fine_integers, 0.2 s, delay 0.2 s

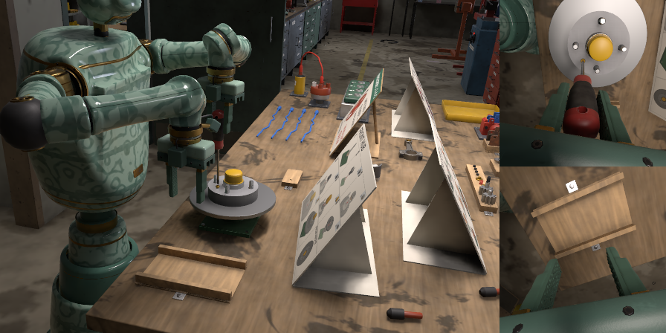R 428 -325 211, 1 0 -100, 99 -16 1, 56. L 418 -69 278, -1 -2 -100, 98 -22 0, 33. Base. Camera 780 -1226 684, -22 90 -39, 97 25 4
42846,-32518,21054,23892,20253,71,5599,41818,-6880,27790,24424,19546,-302,3293,0,0,0

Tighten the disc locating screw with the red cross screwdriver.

42844,-32533,21048,23891,20253,70,5539,41780,-6843,26948,25243,18456,-301,2340,1,2,0
